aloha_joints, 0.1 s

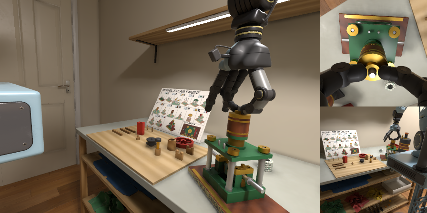R joints 31 22 8 117 -5 40 -76, 572 -231 1032, 1 0 -100, 55 83 0, 15, tips 0 -22 156, 30 99 175, 0 17 159, -30 95 176. Torso joints 546. Camera 132 -349 1096, 73 66 -15, 68 -74 5
[0.547, 0.391, 0.146, 2.049, -0.088, 0.700, -1.331, 0.10, 0.000, -0.022, 0.156, 0.030, 0.099, 0.175, 0.000, 0.017, 0.159, -0.030, 0.095, 0.176, 0.546]

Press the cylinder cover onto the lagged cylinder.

[0.549, 0.385, 0.148, 2.049, -0.083, 0.708, -1.333, 0.00, 0.000, -0.003, 0.146, 0.030, 0.099, 0.175, 0.000, -0.014, 0.139, -0.030, 0.095, 0.176, 0.546]
